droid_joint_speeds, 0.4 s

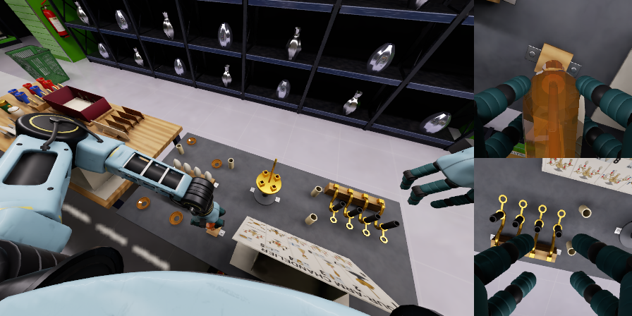R joints -1 80 25 126 -84 114 125, 340 -374 401, 0 0 -100, 0 100 0, 30, tips 19 -23 131, 19 23 131, -19 23 131, -19 -23 131. L joints 86 43 -125 132 -120 65 13, 281 134 137, 0 0 -100, 11 -99 0, 35, tips 19 26 130, 19 -26 131, -19 -25 130, -19 25 131. Torso joints 821. Base. Head 9 53. Camera 127 10 733, 60 9 -80, 15 -99 0

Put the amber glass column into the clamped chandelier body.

[0.00, 0.00, 0.00, 0.00, 0.00, -0.01, 0.00, 0.74, 0.000, 0.000, 0.000, 0.000, 0.000, 0.000, 0.000, 0.000, 0.000, 0.000, 0.000, 0.000, 0.30, -0.12, 0.43, -0.08, 0.68, 0.25, -0.19, 0.82, -0.002, -0.008, -0.002, 0.000, 0.013, -0.005, 0.000, 0.016, -0.006, 0.000, -0.013, -0.006, 0.000, 0.000, 0.000, 0.000, 0.00, 0.00]
